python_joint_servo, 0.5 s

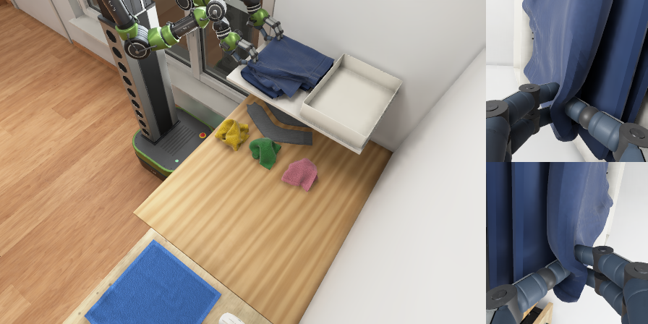R joints -44 6 112 -24 -99 25, 552 53 388, 93 6 -37, 35 21 91, 0, tips 0 -4 143, 12 12 146, -12 14 147. L joints 6 -8 129 7 -96 -6, 553 237 389, 91 -7 -41, -41 -4 -91, 1, tips 0 5 142, 12 -14 146, -12 -13 145. Torso joints 832. Base. Camera 1067 -795 1241, -27 44 -85, 81 59 5
right.servo_j([-0.760, 0.110, 1.960, -0.413, -1.733, 0.445])
right.gripper.move(0.000)
right.move_thumb(0.000, -0.004, 0.143)
right.move_index(0.012, 0.012, 0.146)
right.move_middle(-0.012, 0.014, 0.147)
left.servo_j([0.113, -0.136, 2.259, 0.129, -1.680, -0.103])
left.gripper.move(0.001)
left.move_thumb(0.000, 0.005, 0.142)
left.move_index(0.012, -0.014, 0.146)
left.move_middle(-0.012, -0.013, 0.145)
torso.move(0.832)
base.move(0.000, 0.000, 0.000)

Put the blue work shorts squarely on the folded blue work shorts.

right.servo_j([-0.764, 0.107, 1.963, -0.411, -1.741, 0.446])
right.move_thumb(0.000, 0.021, 0.126)
right.move_index(0.012, -0.010, 0.135)
right.move_middle(-0.012, -0.010, 0.135)
left.servo_j([0.114, -0.142, 2.264, 0.128, -1.684, -0.103])
left.gripper.move(0.000)
left.move_thumb(0.000, -0.018, 0.128)
left.move_index(0.012, 0.009, 0.135)
left.move_middle(-0.012, 0.007, 0.135)
